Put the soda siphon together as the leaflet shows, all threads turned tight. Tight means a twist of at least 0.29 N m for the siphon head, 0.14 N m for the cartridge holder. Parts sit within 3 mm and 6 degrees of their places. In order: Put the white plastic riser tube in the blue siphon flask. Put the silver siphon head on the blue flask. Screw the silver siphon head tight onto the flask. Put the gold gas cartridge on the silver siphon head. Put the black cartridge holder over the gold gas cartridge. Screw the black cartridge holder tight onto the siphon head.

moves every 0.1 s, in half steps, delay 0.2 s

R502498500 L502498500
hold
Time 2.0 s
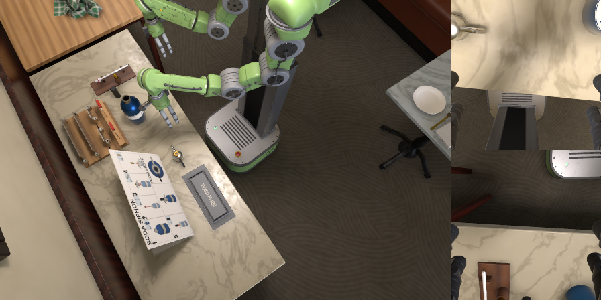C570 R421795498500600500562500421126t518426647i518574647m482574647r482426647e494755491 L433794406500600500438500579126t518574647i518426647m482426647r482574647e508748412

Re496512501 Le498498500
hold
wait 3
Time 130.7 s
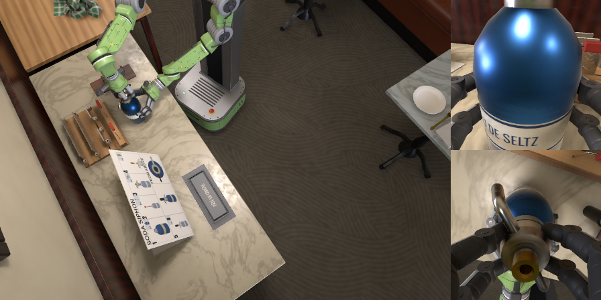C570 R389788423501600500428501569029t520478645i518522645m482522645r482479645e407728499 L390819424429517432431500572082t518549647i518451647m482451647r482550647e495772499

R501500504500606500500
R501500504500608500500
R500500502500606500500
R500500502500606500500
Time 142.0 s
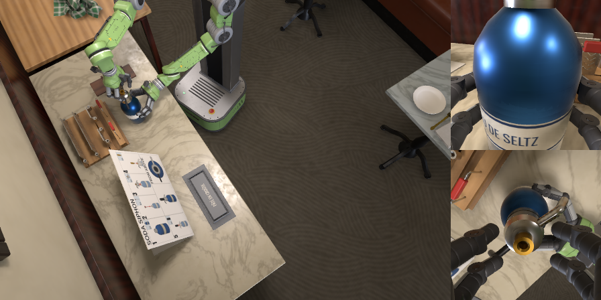C570 R390780423500600500519500598050t518467646i518533647m482533647r482467646e407724499 L390819424429517432431500572082t518549647i518451647m482451647r482550647e495772499

R499498504500392500500
R498498502498390500500e498494498
R498498502500390500500e497504497
R498498502500392500500
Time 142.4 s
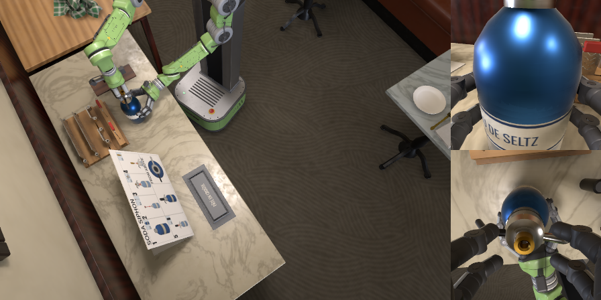C570 R389780424501600500442501582050t518467646i518533647m482533647r482467646e407721499 L390819424429517432431500572082t518549647i518451647m482451647r482550647e495772499

R498498502500392500500e499498496
R500498502500392500500
R500500502500396500500
R500514502498424500500
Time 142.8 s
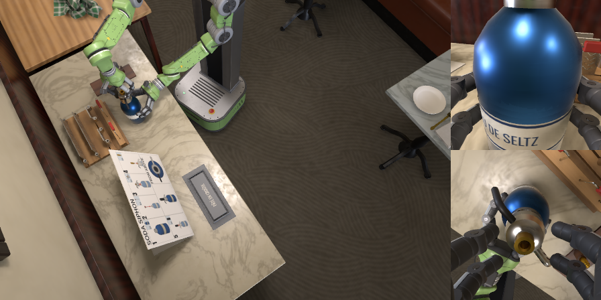C570 R389780424501600500401500515050t518467646i518533647m482533647r482467646e407721499 L390819424429517432431500572082t518549647i518451647m482451647r482550647e495773499

R500532502498458500500t500502500i500497500m500497500r500502500
R501540504500482500500t500508500i500491500m500492500r500508500
R498536502500492500500t500511500i500488500m500488500r500511500
R500524502t500502500i500495499m500495499r500504499
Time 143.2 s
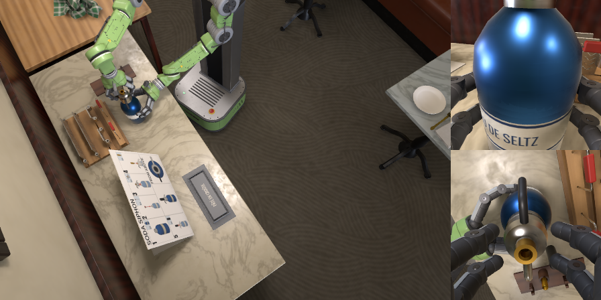C570 R389785423500600500405500468048t518468646i518532647m482532647r482468646e407720499 L390819424429517432431500572082t518549647i518451647m482451647r482550647e495773499

R500508502500498500500t500512496i500480493m500480493r500519494
Rt500525490i500465483m500466484r500535484
R499500504498504500500t500529487i500461479m500463480r500539480
R501498506498540500500t500521492i500469487m500472488r500530487
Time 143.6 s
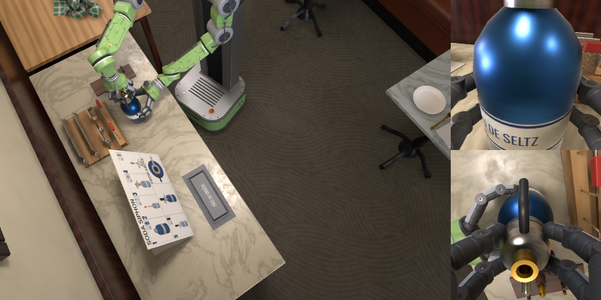C570 R389789423501600501406501465031t519476645i518523645m482522645r482477645e407722498 L390819424429517432431500572082t518549647i518451647m482451647r482550647e495773499

R501498506500580500500t499520492i500469486
R501498504500602500500m500472488
R501500504500606500500t499523490i500465483m500468484r500533484
R503500505500604500500t499526488i500461479m500464481r500537480
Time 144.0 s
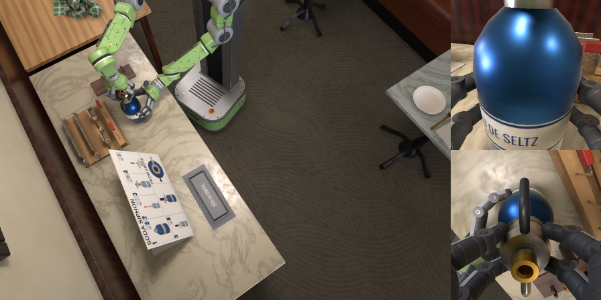C570 R389789423501600500401501513030t519477645i518523645m482521645r482478645e407725499 L390819424429517432431500572082t518550647i518451647m482451647r482550647e495773499

R503498505500604500500t499529486i500457476m500460478r500541477
R503498503500604500500 Li499535494m499535494r499462494
R503500503500604500500i500458476
R503498503500604500500 Li499536494m499535494r499462494
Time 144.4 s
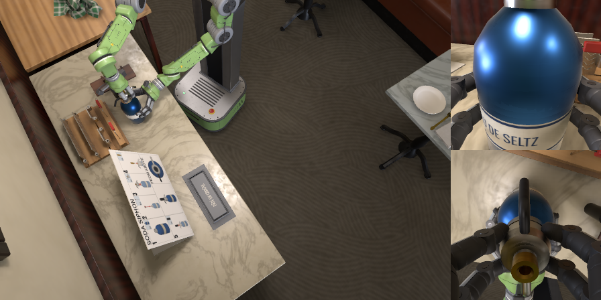C570 R389789424500600500438501578029t519477645i518522645m482521645r482478645e407729499 L390819424429517432431500572082t518549647i518451647m482451647r482550647e495773499

R503498503500604500500 Li499536494m499535494r499462494
R502500502500604500500 Li499535494m499535494r499462494
R502500502500604500500 Li499535494m499535494r499462494
R502498502500604500500 Li499536494m499535494r499462494
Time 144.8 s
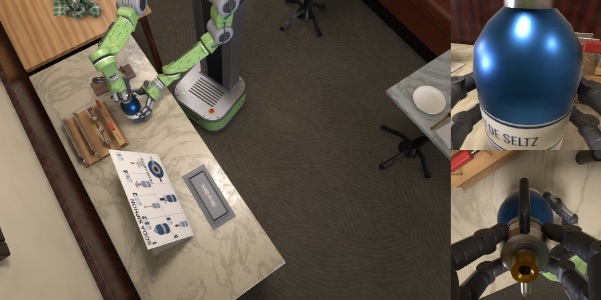C570 R389789423500600499501501600029t519477645i518522645m482521645r482478645e407731499 L390819424429517432431500572082t518549647i518451647m482451647r482550647e495773499

R503498503500604500500 Li499536494m499535494r499462494
R502500502500604500500 Li499536494m499535494r499462494
R502500502500604500500 Li499536494m499535494r499462494
R502500502500604500500 Li499536494m499535494r499462494
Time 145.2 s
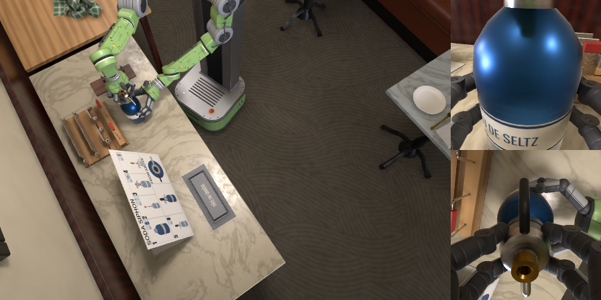C570 R389789423499600500570501571029t519477645i518522645m482521645r482478645e407734499 L390819424429517432431500572082t518549647i518451647m482451647r482550647e495773499

R502500502500604500500
R500500502500604498500
R500500502500604498500
R500498502500604500500 Li499536494m499535494r499462494
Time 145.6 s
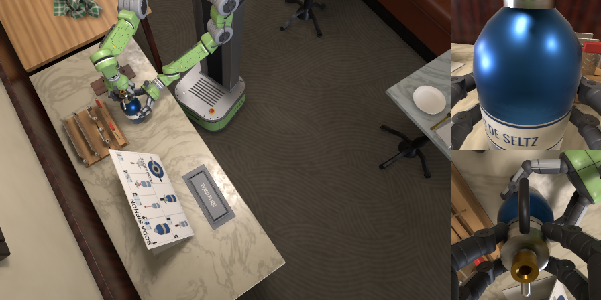C570 R389789423499600500600501502029t519477645i518522645m482521645r482478645e407735498 L390819424429517432431499572082t518549647i518451647m482451647r482550647e495773499

R500498502500598500500 Li499536494m499535494r499462494
R502498502500570500500 Li499536494m499535494r499462494
R502498502500540500500 Li499536494m499535494r499462494
R502498502500524500500 Li499536494m499535494r499462494
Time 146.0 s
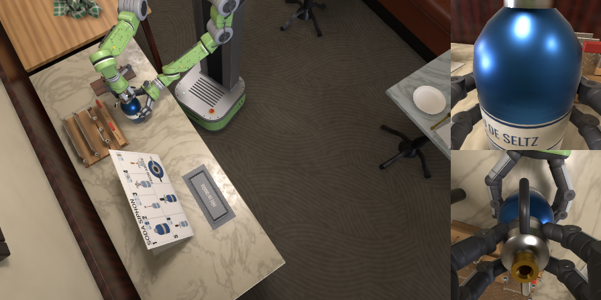C570 R389790423499600500576501435029t519477645i518522645m482521645r482478645e407737498 L390819424428517432431500572082t518549647i518451647m482451647r482550647e495773499

R500498502500520500500 Li499536494m499535494r499462494
R500498502500520500500 Li499536494m499535494r499462494
R500498502500520500500 Li499536494m499535494r499462494
Li499536494m499535494r499462494
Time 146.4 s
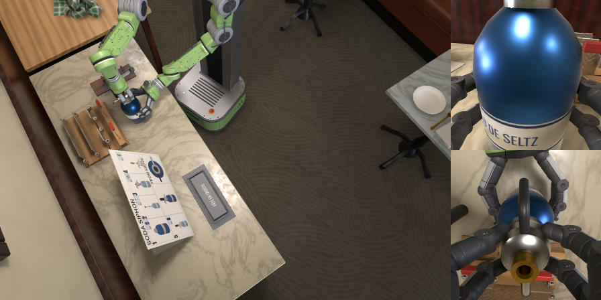C570 R389790423499600501561501421029t519477645i518522645m482521645r482478645e407737497 L390819424428517432431499573082t518549647i518451647m482451647r482550647e495773499

Li499536494m499535494r499462494
Ri501458476m501461478r501541477 Li499536494m499535494r499462494
Li499536494m499535494r499462494
R502498502500502500500t499529485i501458476m501461478r501541477 Li499536494m499535494r499462494
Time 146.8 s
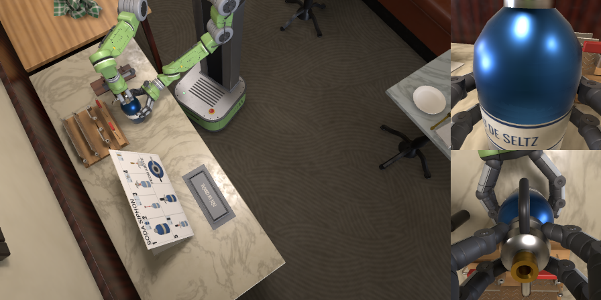C570 R389790423499600501557501418029t519477645i518522645m482521645r482478645e407737497 L390819424428517432431499573082t518549647i518451647m482451647r482550647e495773499

R502498502500510500500i501458476m501461478r501541477 Li499536494m499535494r499462494
R501498504500518500500i501458476m501461479r501541477 Li499536494m499535494r499462494
R501498504500522500500i501458476m501461479r501541477 Li499536494m499535494r499462494
R500498502500522500500i501458476m501461478r501541477 Li499536494m499535494r499462494
R502498502500522500500i501458476m501461478r501541477 Li499536494m499535494r499462494
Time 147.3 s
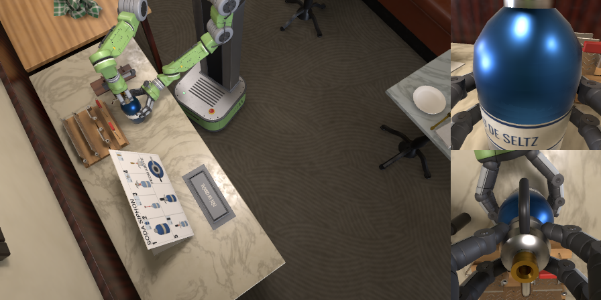C570 R389790423499600501551501414029t519477645i518522645m482521645r482478645e407737497 L390819424428517432431499573082t518549647i518451647m482451647r482550647e495773499

R502498502500522500500i501458476m502461478r501541477 Li499536494m499535494r499462494
R500498502500522500500i502458476m502461479r502541477 Li499536494m499535494r499462494
R500498502500522500500i502458476m502461479r502541477 Li499536494m499535494r499462494
R500498502500522500500i502458476m502461478r502541477 Li499536494m499535494r499462494
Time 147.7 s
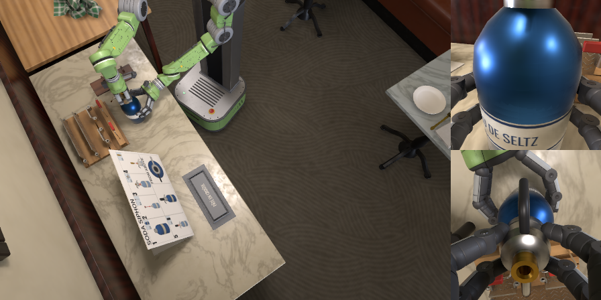C570 R389790423499600501535501406029t519477645i518522645m482521645r482478645e407737497 L390819424428517432431499573082t518549647i518451647m482451647r482550647e495773499

R500498502500522500500i502458476m502461478r502541477 Li499536494m499535494r499462494
R500498502500518500500i502458476m502461478r502541477 Li499536494m499535494r499462494
R502498502500512500500i502458476m502461478r502541477 Li499536494m499535494r499462494
R500498502500498500500i502458476m502461478r502541477 L500498502500500500500i499536494m499535494r499462494
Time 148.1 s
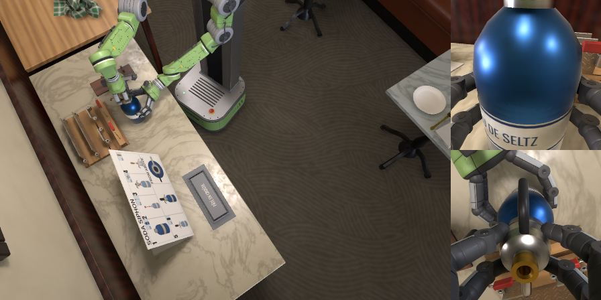C570 R389790423500600501522501402029t519478645i518522645m482521645r482478645e407737497 L390819424428517433432499573082t518549647i518451647m482451647r482550647e495773499

Rt498529486i502458476m502461479r502541477 Li499536494m499535494r499462494
Ri502458476m502461479r502541477 Li499536494m499535494r499462494
Ri502458476m502461479r502541477 Li499536494m499535494r499462494
Ri502458476m502461479r502541477 Li499536494m499535494r499462494
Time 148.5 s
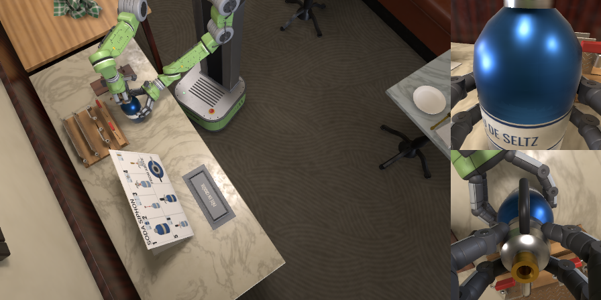C570 R389790423500600501522501403029t519478645i518522645m482521645r482478645e407737497 L390819424427517434433499574082t518549647i518451647m482451647r482550647e496773499

R500498502500502500500i502458476m502461479r502541477 Li499536494m499535494r499462494
R500498502500508500500i502458476m502461479r502541477 Li499536494m499535494r499462494
R500498502500516500500i502458476m502461479r502541477 Li499536494m499535494r499462494
R500498502500520500500i502458476m502461478r502541477 Li499536494m499535494r499462494
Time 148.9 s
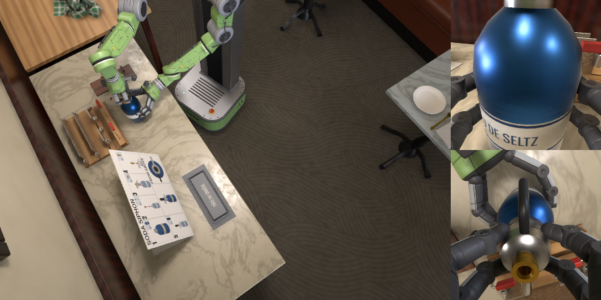C570 R389790423499600501520501402029t519478645i518522645m482521645r482478645e407737497 L390819424427517434432499574082t518549647i518451647m482451647r482550647e495773499

R500498502498518500500i502458476m502461478r502541477 Li499536494m499535494r499462494
R500498502498512500500i502458476m502461478r502541477 Li499536494m499535494r499462494
Ri502458476m502461478r502541477 Li499536494m499535494r499462494
Ri502458476m502461478r502541477 Li499536494m499535494r499462494
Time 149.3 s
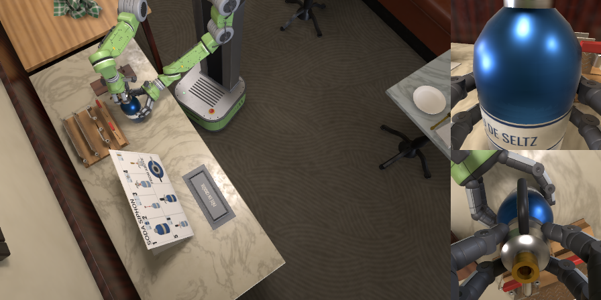C570 R389790423499600501512501401029t519477645i518522645m482521645r482478645e407738497 L390819424426517435433499575082t518549647i518451647m482451647r482549646e496773499

Ri502458476m502461479r502541477 Li499536494m499535494r499462494
R501498504500500500500i502458476m502461479r502541477 Li499536494m499535494r499462494
Ri502458476m502461478r502541477 Li499536494m499535494r499462494
R500498502i502458476m502461478r502541477 Li499536494m499535494r499462494
Ri502458476m502461479r502541477 Li499536494m499535494r499462494
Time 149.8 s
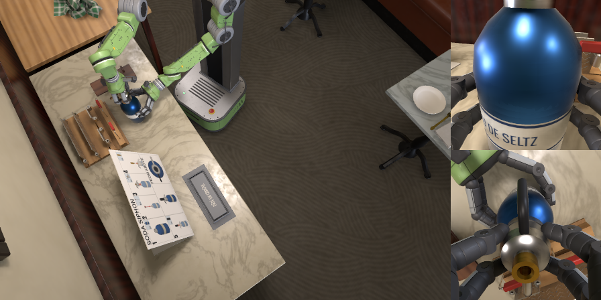C570 R389790423499600502513502401029t519477645i518522645m482521645r482478645e407737497 L390819424426518435434499575082t518549647i518451647m482451647r482550647e496773499

R501498504500500500500i502458476m502461479r502541477 Li499536494m499535494r499462494
Ri502458476m502461479r502541477 Li499536494m499535494r499462494
Ri502458476m502461479r502541477 Li499536494m499535494r499462494
Ri502458476m502461479r502541477 Li499536494m499535494r499462494
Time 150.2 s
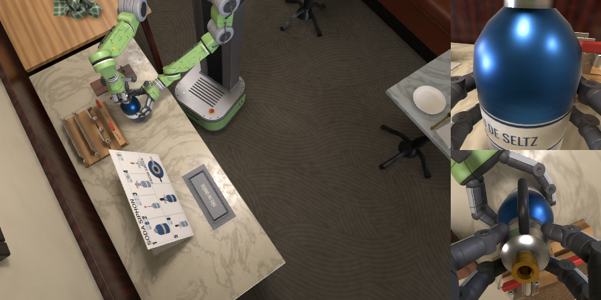C570 R389790423499600501515502401029t519478645i518522645m482521645r482478645e407737497 L390819424427517434433499574082t518549647i518451647m482451647r482550647e496773499

Rt499526488i502461480m502464482r502538480 Li499536494m499535494r499462494
Rt499512496i501481494m501482494r501519494 Li499536494m499535494r499462494
Rt500499500i500500501m500500501r500500501 Li499535494m499535494r499462494
Ri500501500m500501500r500499500 Li499535494m499535494r499462494
Rt500499500i500501500m500501500r500499500 Li499535494m499535494r499462494
Rt500499499i500502499m500501499r500499499 Li499535494m499535494r499462494
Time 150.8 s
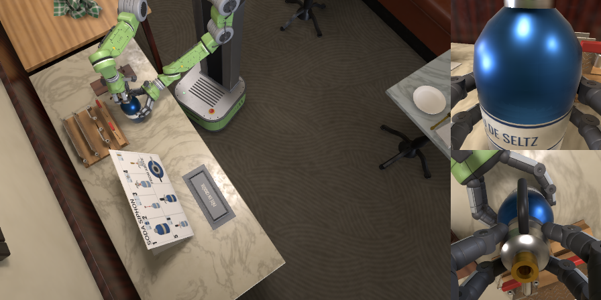C570 R389789423499600501514501401032t519475645i518523646m482523646r482476646e407737497 L390819424427517434433499574082t518549647i518451647m482451647r482550647e496773499

Rt500498500i500503500m500503500r500497500 Li499535494m499535494r499462494
Rt499495500i500507500m500508500r500494500 Li499535494m499535494r499462494
Rt499493502i500507501m500508501r500493501 Li499535494m499535494r499462494
Ri500505501 Li499535494m499535494r499462494
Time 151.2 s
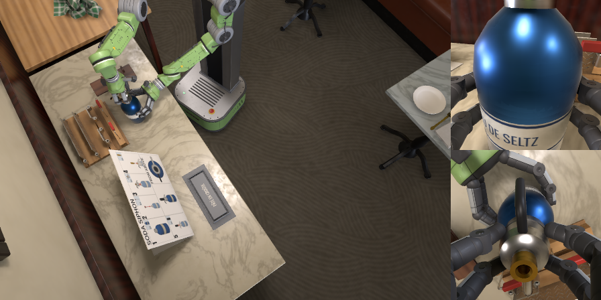C570 R389790423499600501514502401038t519473645i518527646m482525645r482474646e407737497 L390819424428517433432499573082t518550647i518451647m482451647r482550647e495773499

Rt500498501 Li499535494m499535494r499462494
R502486502498506500500t500497500i500504500m500505500r500496500 Li499535494m499535494r499462494
R502470502498510500500 Li499535494m499535494r499462494
R502448502 Li499535494m499535494r499462494
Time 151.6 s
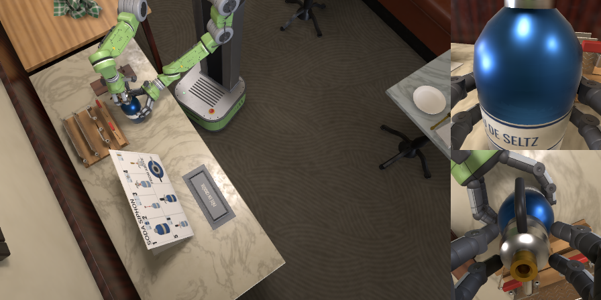C570 R389789423499600501513502401050t518467647i518532647m482532646r482468646e407737497 L390819424428517433432500573082t518550647i518451647m482451647r482550647e495773499

R501428504500498500500t500501500i500499500m500499500r500501500 Li499535494m499535494r499462494
R501422514499472504500t500505500i500495500m500495500r500505500 Li498535494m498535494r498462494
R503432530499440513500 Li498535494m498535494r498462494
R505446540500418518500t500505500i500495500m500495500r500505500 Li498535494m498535494r498462494
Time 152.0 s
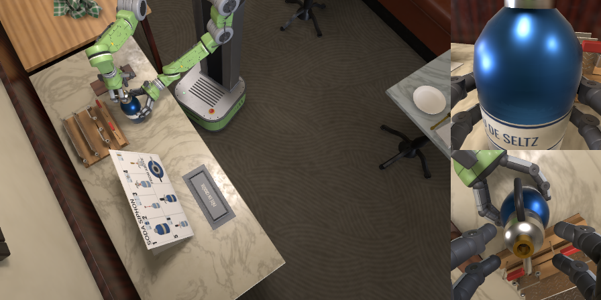C570 R389779423499600500510500400055t518464647i518535647m482535646r482465646e406734496 L390819424428517433432500573082t518550647i518451647m482451647r482550647e495773499

R506456544505410521500t500501500i500498500m500499500r500501500 Li498535494m498535494r498462494
R502470545507410523500t500510498i500485497m500486497r500514497 Li498535494m498535494r498462494
R498482548510410525500t500502500i500498500m500498500r500502500 Li498535494m498535494r498462494
R497496550514412528500t500508498i500489497m500489498r500511498 Li498535494m498535494r498462494
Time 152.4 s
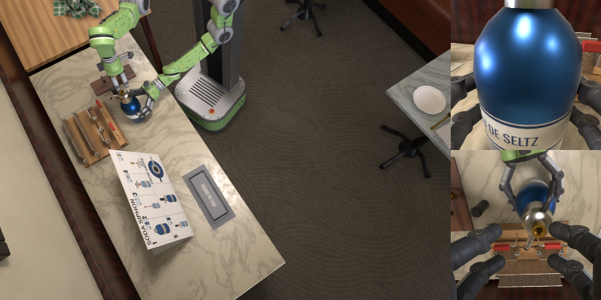C570 R389766431486599496565506424044t518470647i518530647m482530646r482470646e411733505 L390819424428517433432500573082t518550647i518451647m482451647r482550647e495773499

R493508551517414531500t500497501i500505502m500504502r500495502 Li498535494m498535494r498462494
R489520554520416533500i500505501m500504501r500496501 Li498535494m498535494r498462494
R487526554521418532500e518530572 Li498535494m498535494r498462494
R483534555526420535500i500503500e516532574 Li498535494m498535494r498462494
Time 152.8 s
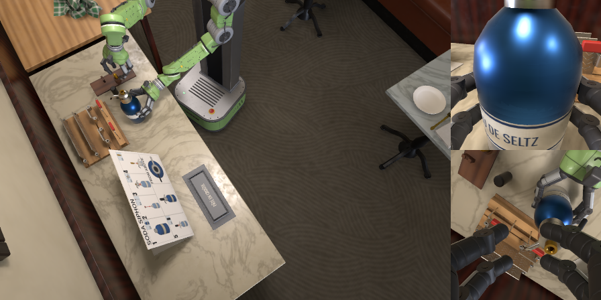C570 R387766441470595491594528480033t518475646i518523646m482524646r482476646e416738518 L390819424428517433432500573082t518550647i518451647m482451647r482550647e495773499

R480544556529422539500e515536577 Li498535494m498535494r498462494
R478554556533428540500 Li498535494m498535494r498462494
R473560555536432541500 Li498535494m498535494r498462494
R471568554538434543500 Li498535494m498535494r498462494
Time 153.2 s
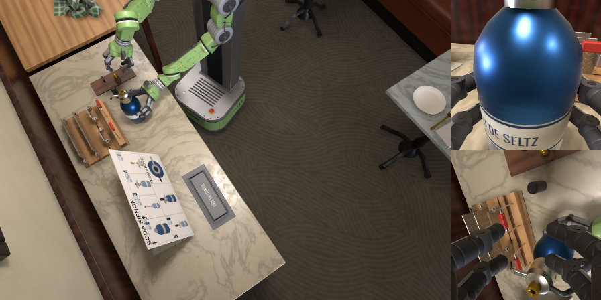C570 R383774452453587486577549541040t518472647i518528646m482528646r482473646e419746535 L390819424428517433432500573082t518550647i518451647m482451647r482550647e495772499

R471574554541438544500 Li498535494m498535494r498462494
R470578552543442546500 Li498535494m498535494r498462494
R470584552545444547500 Li498535494m498535494r498462494
R472588551549448546500 Li498535494m498535494r498462494
